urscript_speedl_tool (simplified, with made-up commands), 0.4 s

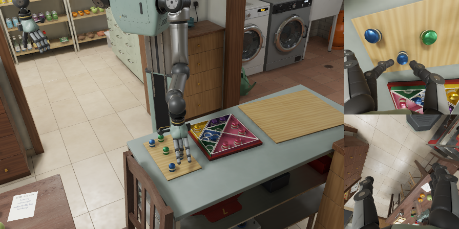R -735 564 1583, 0 100 0, 87 0 -49, 126, tips 0 -75 145, 23 74 147, 0 74 147, -23 74 147. L -17 938 1162, 1 100 -4, -17 4 98, 34, tips 0 27 145, 23 -101 131, 0 -25 147, -23 -102 130. Base. Camera 1817, -3 54 84, 100 6 0

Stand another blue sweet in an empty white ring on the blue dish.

right: speedl(in_tool([0.000, 0.000, 0.000, 0.00, 0.00, 0.00]), a=5)
right: rq_move(0)
right: set_thumb([0.000, 0.000, 0.000])
right: set_index([0.000, 0.000, 0.000])
right: set_middle([0.000, 0.000, 0.000])
right: set_ring([0.000, 0.000, 0.000])
left: speedl(in_tool([0.001, 0.003, 0.034, 0.01, -0.01, 0.00]), a=5)
left: rq_move(231)
left: set_thumb([0.000, -0.008, -0.001])
left: set_index([0.000, 0.000, 0.000])
left: set_middle([0.000, 0.013, 0.000])
left: set_ring([0.000, 0.000, 0.000])
set_base([0.000, 0.000, 0.000])
